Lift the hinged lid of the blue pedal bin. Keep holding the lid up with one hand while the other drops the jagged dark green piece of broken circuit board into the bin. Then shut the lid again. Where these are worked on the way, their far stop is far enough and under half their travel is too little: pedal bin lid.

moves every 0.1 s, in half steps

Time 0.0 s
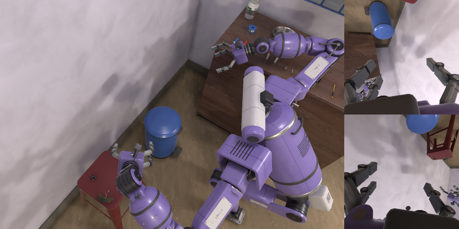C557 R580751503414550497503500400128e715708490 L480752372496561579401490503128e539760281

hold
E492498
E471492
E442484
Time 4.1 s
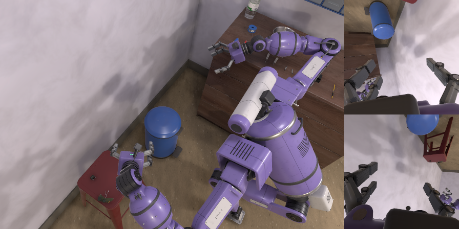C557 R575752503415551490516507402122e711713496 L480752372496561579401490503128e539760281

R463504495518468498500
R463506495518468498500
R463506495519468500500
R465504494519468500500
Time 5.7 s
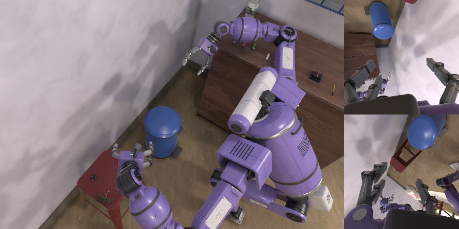C557 R549757496448572454585543471088e665717521 L480752372496561579401490503128e539760281

R494504494507488500500
hold
R497500499
R500498500500500500500
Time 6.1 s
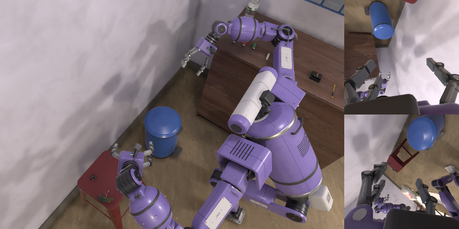C557 R548757495451574454587544478088e663717521 L480752372496561579401490503128e539760281

hold
hold
hold
hold
R500502500501498502500
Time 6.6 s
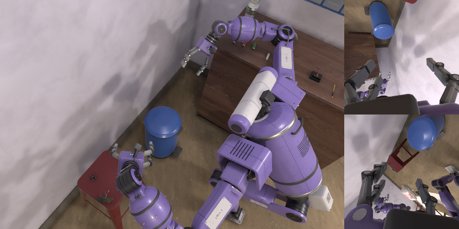C557 R548757495451574454587544478088e663717521 L480752372496561579401490503128e539760281

hold
R500500500503500501500
R500500500504500502500
R502500499504498502500
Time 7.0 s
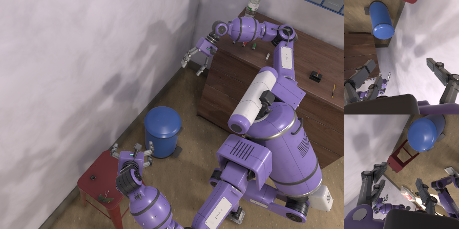C557 R548757495450574455586546479088e663717521 L480752372496561579401490503128e539760281

R502502499504498502500
R500502500505498504500
R500502500505498504500
R500502500507498503500
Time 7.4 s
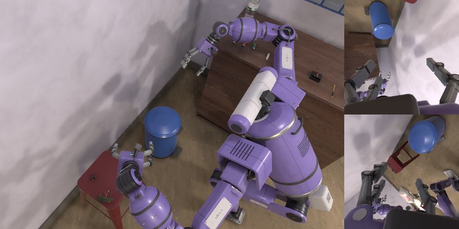C557 R548758495449574457585549483088e664717521 L480752372496561579401490503128e539760281

R500502500508498505500
R500500500506496506500e504494495
R502500499506496506500
R500500500508496505500
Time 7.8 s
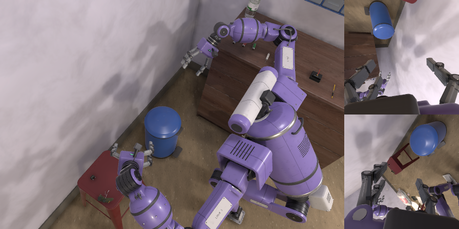C557 R548758495447574459584553488088e665716520 L480752372496561579401490503128e539760281

R500504500508498505500
R499502498507498507500
R500502500509496506500
R500502500509496506500
